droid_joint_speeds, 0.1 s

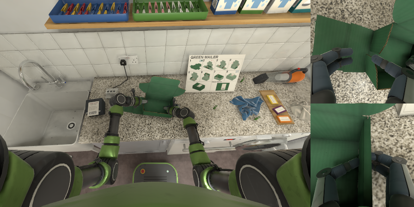R joints -4 -3 85 50 -51 54, 580 -125 21, 69 -1 -73, 2 -100 4, 4, tips 0 -12 128, 12 11 130, -12 7 129. L joints -2 0 99 45 -74 84, 563 122 98, 43 -8 -90, 4 -99 11, 39, tips 0 29 130, 12 -27 131, -12 -28 131. Torso joints 816. Base. Head 0 60. Camera 97 4 895, 50 0 -87, 0 -100 0

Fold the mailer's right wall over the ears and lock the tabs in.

[0.48, -0.02, 0.01, 0.11, -0.39, -0.34, 1.00, 0.000, 0.000, 0.000, 0.000, 0.000, 0.000, 0.000, 0.000, 0.000, -0.02, 0.22, -0.11, 0.24, -0.43, 0.52, 0.69, 0.000, 0.000, 0.000, 0.000, 0.000, 0.000, 0.000, 0.000, 0.000, 0.000, 0.000, 0.000, 0.00, 0.00, 0.00]
